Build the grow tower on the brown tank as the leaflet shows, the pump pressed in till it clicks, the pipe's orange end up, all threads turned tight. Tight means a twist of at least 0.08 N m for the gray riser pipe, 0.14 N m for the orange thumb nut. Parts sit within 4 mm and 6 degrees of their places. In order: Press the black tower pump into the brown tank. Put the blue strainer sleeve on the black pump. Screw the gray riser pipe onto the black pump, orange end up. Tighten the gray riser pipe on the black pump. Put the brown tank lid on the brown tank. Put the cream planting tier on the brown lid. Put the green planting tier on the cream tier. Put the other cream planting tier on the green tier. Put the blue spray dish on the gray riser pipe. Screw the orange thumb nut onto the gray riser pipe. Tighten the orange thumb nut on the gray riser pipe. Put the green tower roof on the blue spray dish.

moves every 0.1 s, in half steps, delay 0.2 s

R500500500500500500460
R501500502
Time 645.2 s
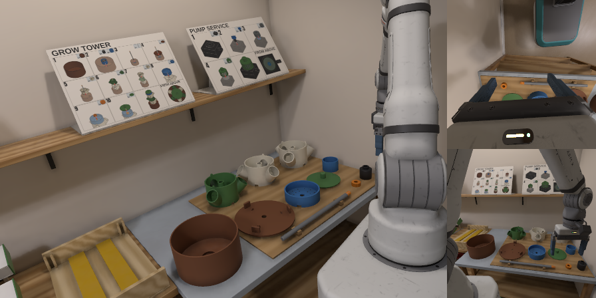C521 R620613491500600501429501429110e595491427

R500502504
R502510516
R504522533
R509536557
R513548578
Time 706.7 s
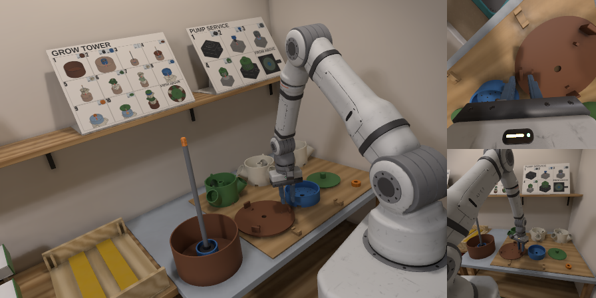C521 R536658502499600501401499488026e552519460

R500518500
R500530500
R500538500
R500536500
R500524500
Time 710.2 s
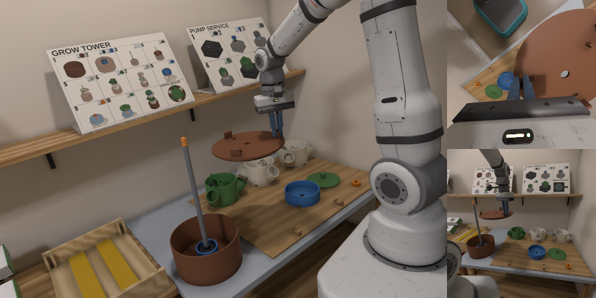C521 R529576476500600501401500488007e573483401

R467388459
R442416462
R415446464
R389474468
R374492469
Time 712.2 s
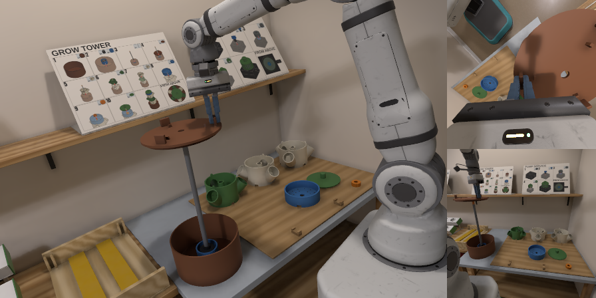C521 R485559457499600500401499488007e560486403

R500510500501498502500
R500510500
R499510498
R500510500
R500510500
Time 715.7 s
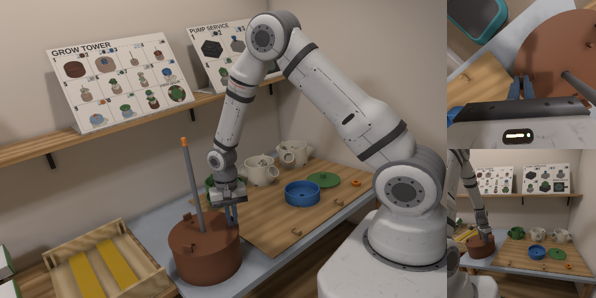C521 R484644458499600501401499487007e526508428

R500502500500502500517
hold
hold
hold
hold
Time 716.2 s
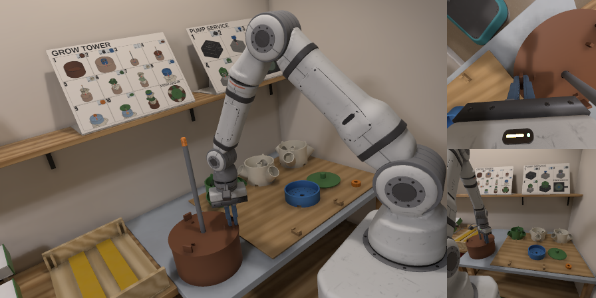C521 R484644458499600501401499488016e526508428

hold
hold
hold
R499496498
R500490500
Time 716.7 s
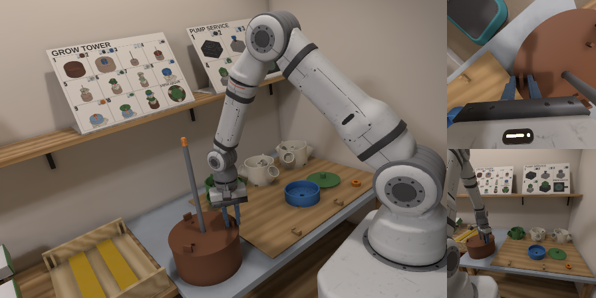C521 R484644458499600501401499488024e526508428

R501474504500502500500
R504458511498506501512
R507450529496518501500
R511454551492532501500
R519468581487550501500
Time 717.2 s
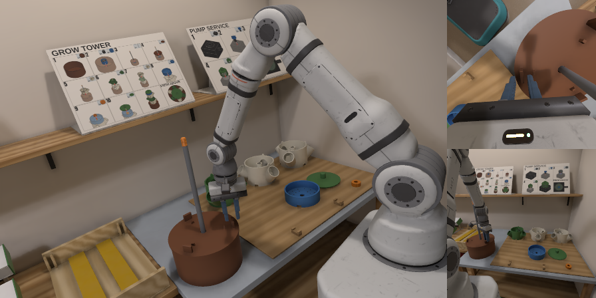C521 R485637460498600500400498494024e531504427

R522486601484564502500
R525500613482572503500
R524504617483574507500
R524506622484574508500
R522506622487574511500
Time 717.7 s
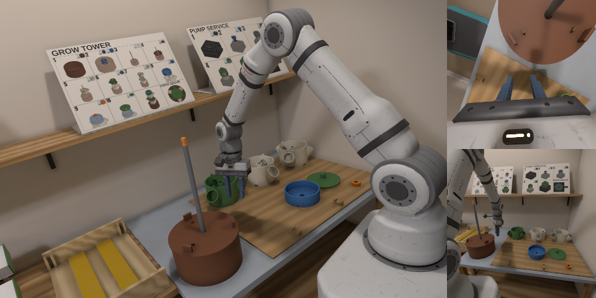C521 R490633486492599488412499547036e537510442

R522506622488576513500
R523504624491576514500
R523504626491576516500
R521504627494574517500
R521504627496574519500
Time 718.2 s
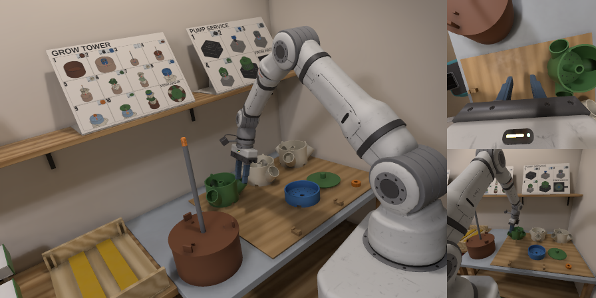C521 R496634518471595489461499592036e545521459

R522504629500576517500
R523506631503576518500
R523506631505574517500
R524510622507568517500
R522516605508560514500
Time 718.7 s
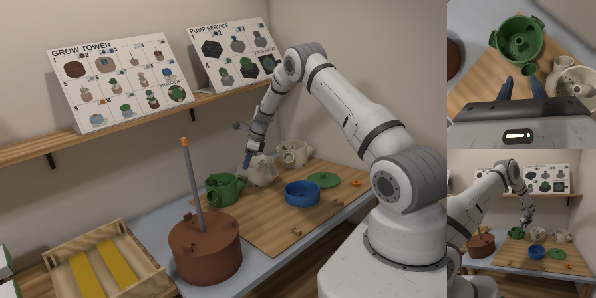C521 R502636551456589512526500597036e553532471

R516526580506546510500
R510530552505530507500
R503528525503516503500
R501520508
R498512501
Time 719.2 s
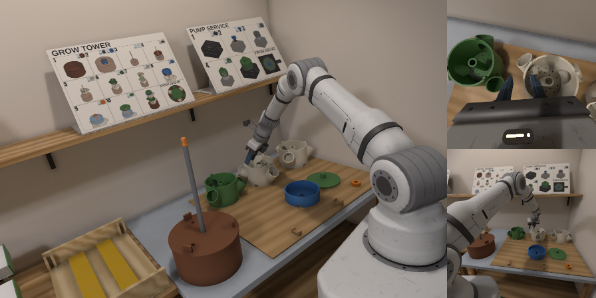C521 R506642569456584531559501581036e554542476

R498506501502500499500
hold
hold
hold
R502502499
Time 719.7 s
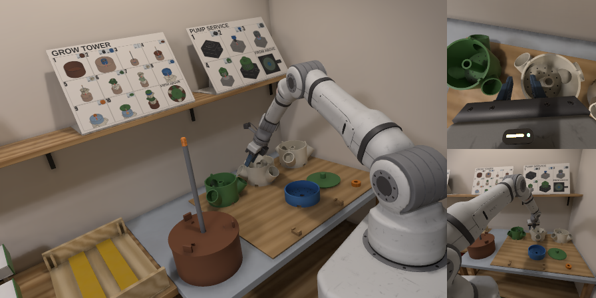C521 R506643569457584532559500581036e554543477

R502506499
R500520500
R500532500
R500542500
R500538500
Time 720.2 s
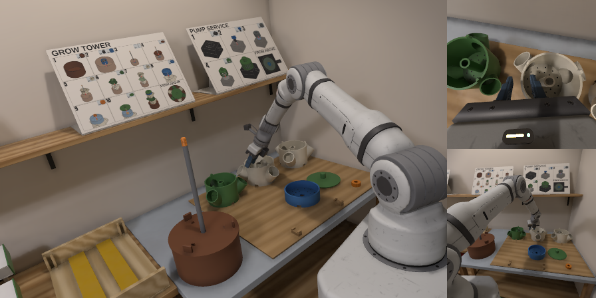C521 R506647569457584532559500581036e554546477

R500526500
R500514500
hold
hold
R501500497500500500464
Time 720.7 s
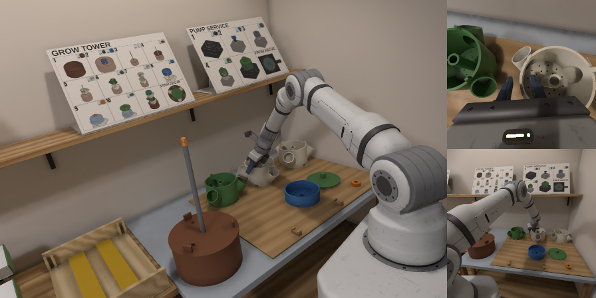C521 R506653570457584532559500581036e553550479

hold
hold
hold
hold
hold
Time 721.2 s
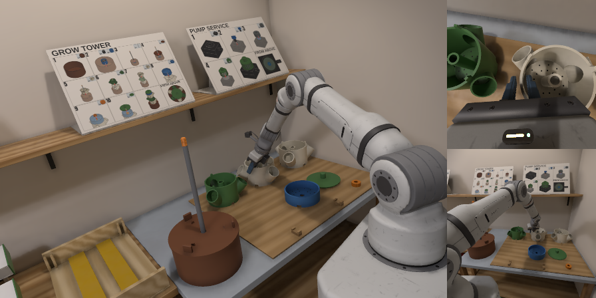C521 R506653569457584532559500581012e553549479

hold
hold
hold
hold
R500496500
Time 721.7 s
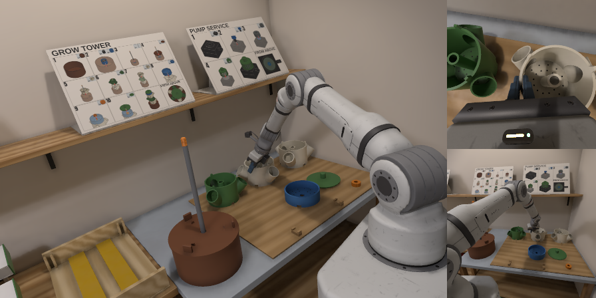C521 R506653569457584532559500581007e553549479

R500490500
R504470494500496500500
R509450484502492499500
R515428462502484499500
R522416440500474500500
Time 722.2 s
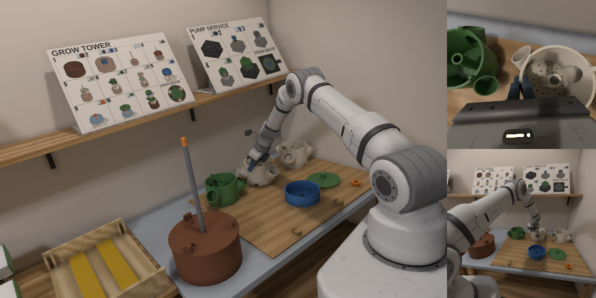C521 R506648568456584531557500582006e554545477

R525408421500464500500
R525406409500458500500
R514402404502456499500
R505396408502454499500
R494390412499452498500
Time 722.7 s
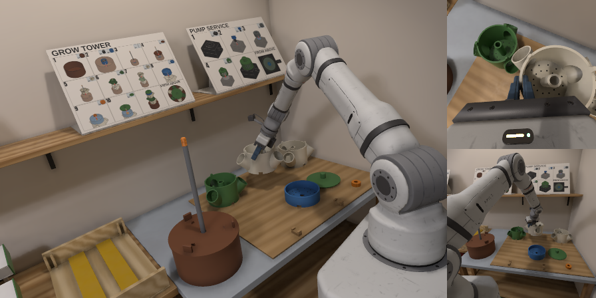C521 R512626549449584517530500595006e561522466

R488386414499452498500
R486386415500454500500
R486386415500454500500
R487386417500454500500
R487386417500452500500
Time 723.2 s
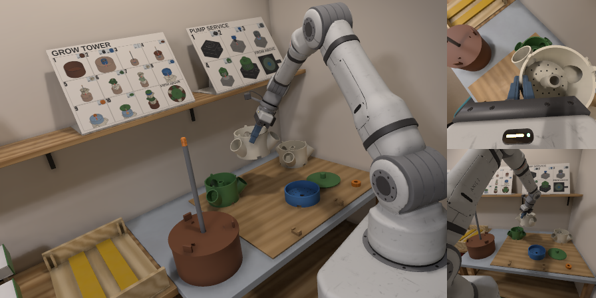C521 R509598526447584495490500599006e563506450

R487384417500452500500
R489384416500454500500
R487386417503454501500
R489386416501454502500
R489384416500454500500
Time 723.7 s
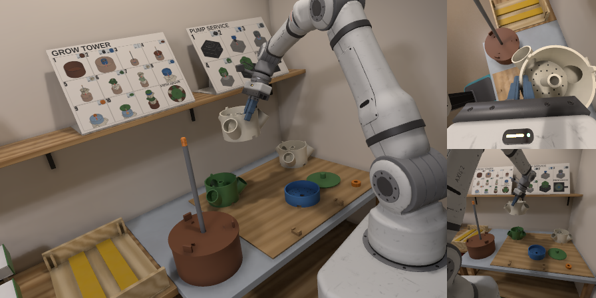C521 R506570505453585475451499587006e564496436

R490386418500454500500
R483394417500454500500
R476406415501454502500
R461428412501454502500
R445452408500454500500
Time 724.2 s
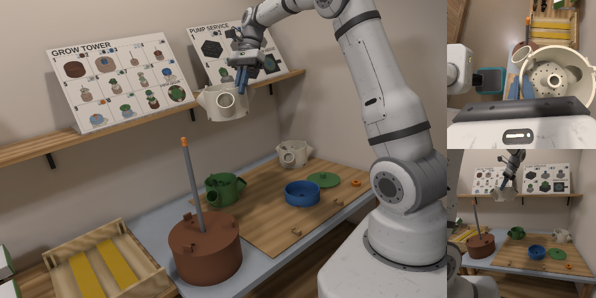C521 R503543484467585459421499561006e563491425

R428476404500454500500
R419492403498454501500
R421506406499458503500
R429516418501464502500
R446526439501472502500
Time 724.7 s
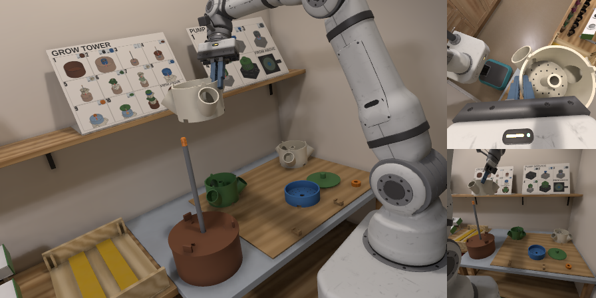C521 R486537460486585449403500525006e554491419

R466530462498482501500
R482528481498492501500
R493520494
R499510498501500502500
R500504500
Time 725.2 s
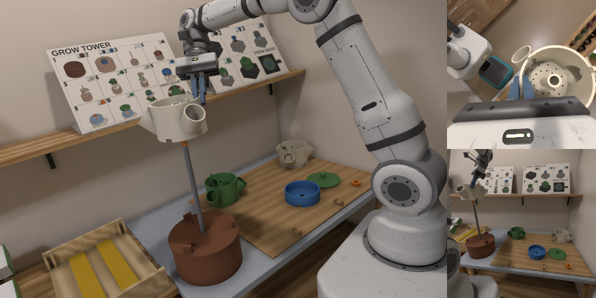C521 R477544450494585447401500511006e549492418

hold
hold
hold
hold
R501500502501500502500
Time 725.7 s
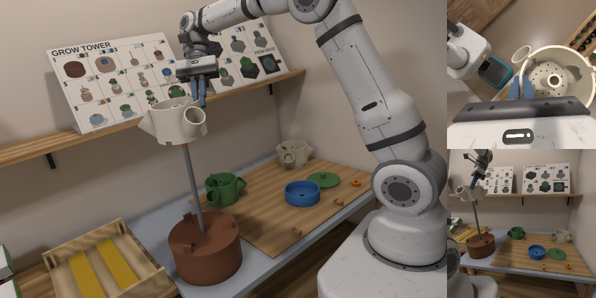C521 R477545450494585447401500511006e549492418

R501502502
R501506502500500504500
R501508502
R501510502
R500510500
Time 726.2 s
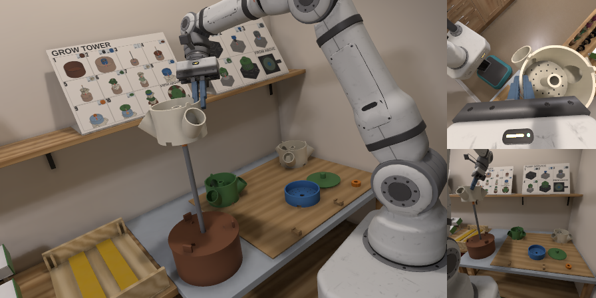C521 R477546451492585447401498511006e549492418

R500510500
R500510500
R500510500
R500508500
R500504500
